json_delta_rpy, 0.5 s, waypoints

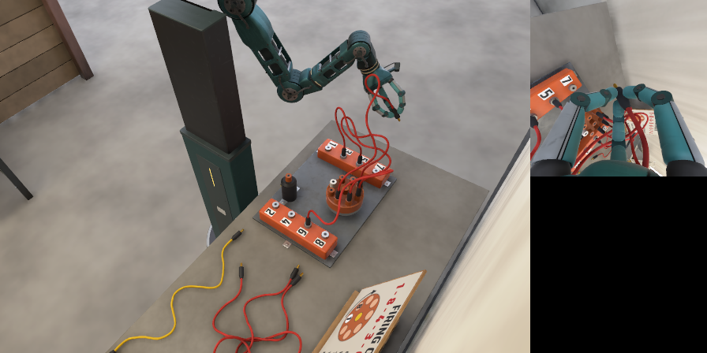R 250 -453 290, -20 -75 -63, -67 -37 65, 11, tips 0 -11 153, 14 8 151, -12 7 149. Base. Camera -720 -809 1180, 45 45 -77, 63 -77 -8

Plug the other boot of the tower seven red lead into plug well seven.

{"arm": {"position": {"x": -0.4, "y": -10.1, "z": -112.6}, "rotation": {"roll": 21.9, "pitch": 8.0, "yaw": -16.5}, "grip": 0.00, "thumb": {"thumb_x": 0.0, "thumb_y": 12.2, "thumb_z": -6.4}, "index": {"index_x": -18.8, "index_y": -11.5, "index_z": -12.0}, "middle": {"middle_x": 16.5, "middle_y": -9.1, "middle_z": -10.3}}, "base": {"forward": -0.1, "left": 0.0, "turn_left": 0.0}}
